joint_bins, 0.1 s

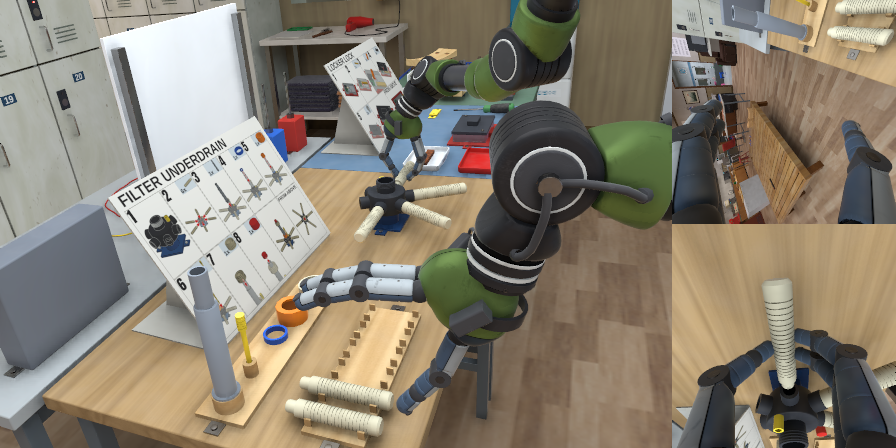R joints 58 22 59 38 -61 121, 425 -637 65, 2 10 -99, -99 16 0, 18, tips 0 -18 144, 12 17 147, -12 17 146. L joints 1 -40 141 0 -84 -1, 356 223 246, 83 1 -56, -56 0 -83, 126, tips 0 75 145, 12 -74 147, -12 -74 147. Torso joints 754. Base. Camera 257 630 590, 24 -86 -45, -97 -22 -10

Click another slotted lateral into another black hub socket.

128 128 128 128 128 128 8 128 128 128 128 128 128 128 128 128 128 128 128 128 128 128 255 128 128 128 128 128 128 128 128 128 128 128 128 128
